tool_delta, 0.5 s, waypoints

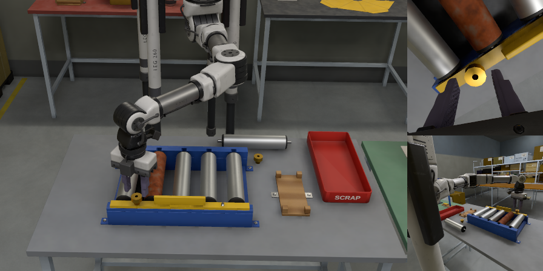R -169 868 1020, 0 100 0, 92 0 -39, 42. Base. Camera 989, 1 56 83, 100 -1 0

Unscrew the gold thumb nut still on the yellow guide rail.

R499501524500500500500 B500500500
